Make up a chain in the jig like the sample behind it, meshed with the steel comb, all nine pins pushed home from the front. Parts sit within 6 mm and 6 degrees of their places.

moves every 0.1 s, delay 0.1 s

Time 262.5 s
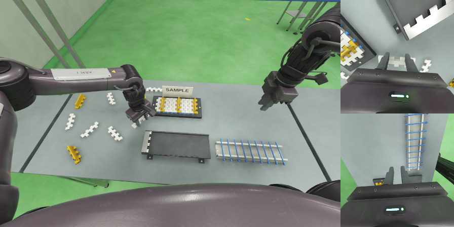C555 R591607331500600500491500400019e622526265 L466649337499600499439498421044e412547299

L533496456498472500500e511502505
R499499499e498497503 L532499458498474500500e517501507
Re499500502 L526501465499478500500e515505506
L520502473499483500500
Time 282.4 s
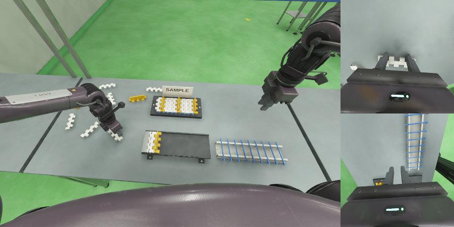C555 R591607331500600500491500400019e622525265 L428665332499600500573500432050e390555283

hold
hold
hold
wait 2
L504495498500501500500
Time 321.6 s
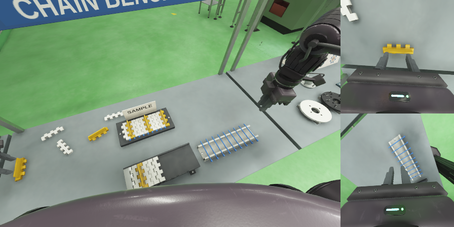C555 R592608332501600500491500400019e623527266 L324656285501600499539499408049e369552237

hold
hold
hold
hold
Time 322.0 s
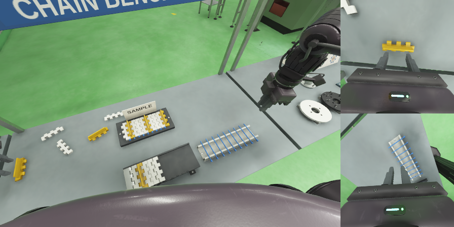C555 R592608332501600500491500400019e623527266 L322656285500600499541499409049e369553237

hold
L502498500
L503498499
L503499499
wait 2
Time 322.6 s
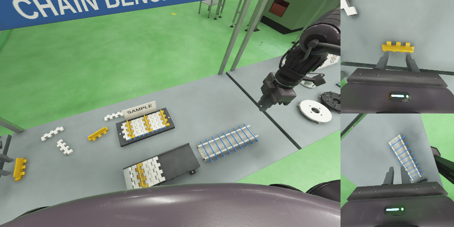C555 R592608332501600500491500400019e623527266 L323656285500600499541499409049e369553237

hold
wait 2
Re498504501 L499501497501499500500e501506499
L498504496501498500500
L498509496500498500500
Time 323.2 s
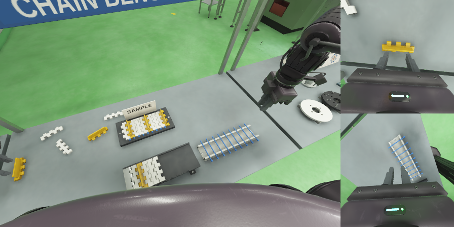C555 R592607332501600500491500400019e623526266 L322655284500600500542500409049e369552236

L499514497
L501517498
L501516499
L501511499
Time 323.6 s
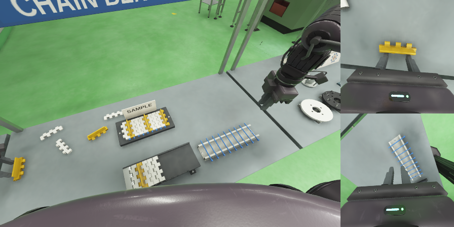C555 R592606332501600500491500400019e623526266 L322662284500600500543500410049e369554239

L501505499
L501501499
hold
hold
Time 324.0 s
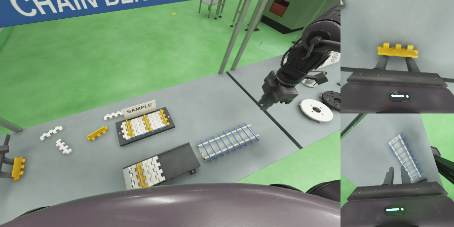C555 R592606332501600500491500400019e623526266 L322665284500600500543500410049e370555241

L501499499501500500485
hold
hold
hold
hold
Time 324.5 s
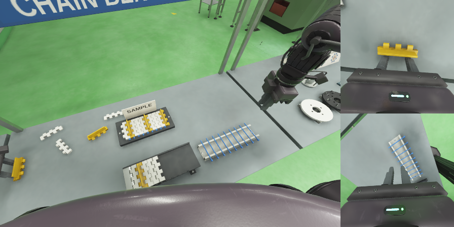C555 R592606332501600500491500400019e623526266 L322665283500600501543500410044e369555240

hold
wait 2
L504496501500502500500
L510493503500505500500
L524488508500511500500
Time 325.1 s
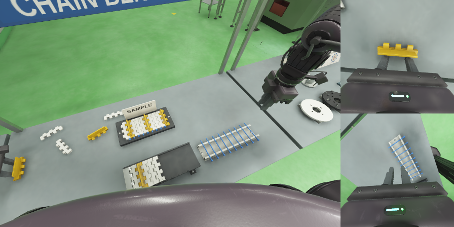C555 R592606332501600500491500400019e623526266 L323664284500600500541500409044e369555240

L538482514500518501500
L550480517501525500500
L556480518501529500500
L558480517500529500500
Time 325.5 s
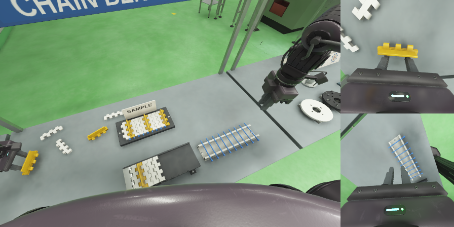C555 R592606332501600500491500400019e623526266 L341657291500600501510501401044e369552232

L558480516500529499500
L558481514500530499500
L558481512500530499500
L558481511501529499500
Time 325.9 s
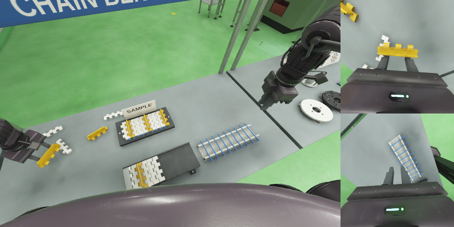C555 R591606332501600499491500400019e623526266 L366648298500600501465501406044e369550228

L559481509501529499500
L559485507500530499500
L558490506500530499500
Re499499502 L558495504500530499500e502498529
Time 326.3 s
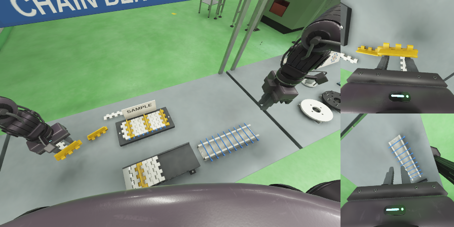C555 R591606332500600500491500400019e622526266 L392641302502600502426502432044e368550233

L558498502500529499500
L557499501501529500500
L558500498500529499500
L558499497500530499500
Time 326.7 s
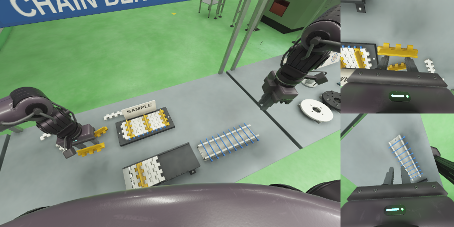C555 R591606332500600500491500400019e622526266 L418641303502600501404502472044e370550247

L558499495500530499500e517501546
L558500494500529499500e523493551
L557499492500529499500e529492552
L558499490500530499500e536489551
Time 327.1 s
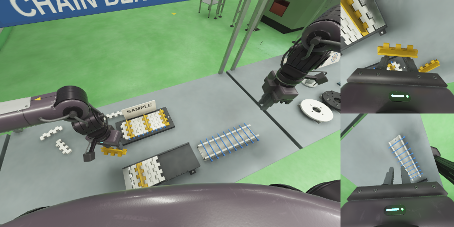C555 R591606331501600500491500400019e622526266 L444641301503600499402503518044e378550267

L558500488500530499500e542488550
L557499487500529499500
L557499486499529499500
L557499484499530499500
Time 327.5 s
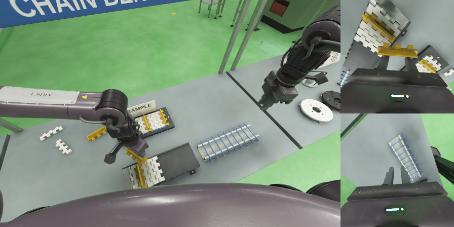C555 R591607331500600500491500400019e622526266 L469641296503600497420504560044e396546289

L557500482500530499500e563490531
L551504482500526499500e563489523
L542508484500522500500
L527515488500515499500
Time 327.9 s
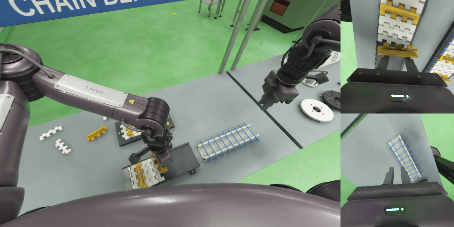C555 R591606331500600500491500400019e622526266 L493641289502600495452505588044e422543303

L513520494500508499500
L504516497
L500509499
L499504499
